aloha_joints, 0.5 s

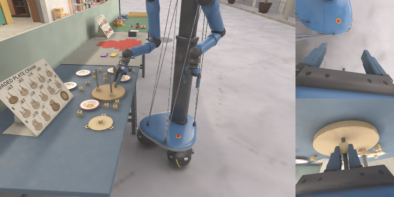R joints -2 -16 108 5 -53 -8, 472 -187 62, 62 9 -78, -15 99 -1, 22. L joints 0 -54 134 0 -80 0, 115 216 62, 0 0 -100, 0 100 0, 94. Torso joints 716. Base. Camera 1274 859 681, -64 -58 -50, -68 73 1
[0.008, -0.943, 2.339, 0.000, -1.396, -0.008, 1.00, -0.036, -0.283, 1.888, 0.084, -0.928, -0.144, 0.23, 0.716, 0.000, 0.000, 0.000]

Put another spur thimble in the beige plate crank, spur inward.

[0.008, -0.942, 2.339, 0.000, -1.397, -0.008, 1.00, -0.036, -0.277, 1.828, 0.088, -0.874, -0.150, 0.39, 0.716, 0.000, 0.000, 0.000]
